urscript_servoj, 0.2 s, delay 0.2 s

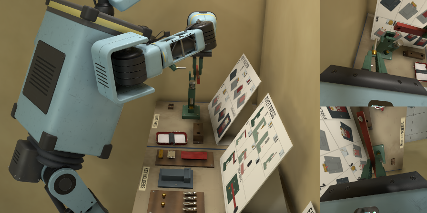R joints 121 -8 -99 53 -77 87 4, 559 72 222, 1 0 -100, -82 57 -1, 12. L joints 85 64 -65 112 -109 50 -169, 565 255 196, 56 -42 -71, -60 -80 0, 12. Torso joints 442. Base. Camera -609 -1431 781, 51 78 -35, 84 -54 1
servoj([2.1095, -0.1342, -1.7305, 0.9189, -1.3526, 1.5149, 0.0681]) # right
rq_move(228) # right
servoj([1.4777, 1.1133, -1.1367, 1.9530, -1.8983, 0.8696, -2.9502]) # left
rq_move(226) # left
set_torso([0.442])
set_base([0.000, 0.000, 0.0000])

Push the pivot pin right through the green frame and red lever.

servoj([2.1047, -0.1829, -1.7346, 0.8369, -1.3559, 1.5219, 0.0709]) # right
rq_move(255) # right
servoj([1.4763, 1.1148, -1.1365, 1.9539, -1.8976, 0.8671, -2.9511]) # left
rq_move(255) # left
set_base([0.000, 0.000, -0.0001])
